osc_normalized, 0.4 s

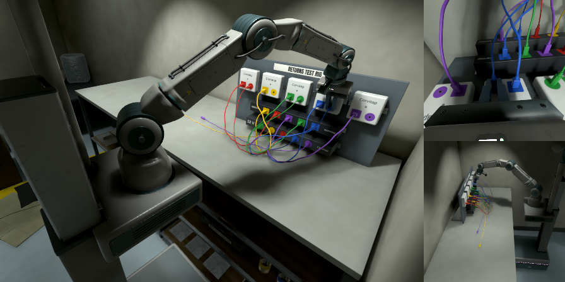R 764 -237 231, 40 2 -91, -5 100 0, 11. Base. Camera -161 -503 551, 60 62 -51, 72 -69 2

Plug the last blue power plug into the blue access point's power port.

[0.075, 0.001, 0.003, 0.000, 0.000, 0.000, 1.00, 0.000, 0.000, 0.000]
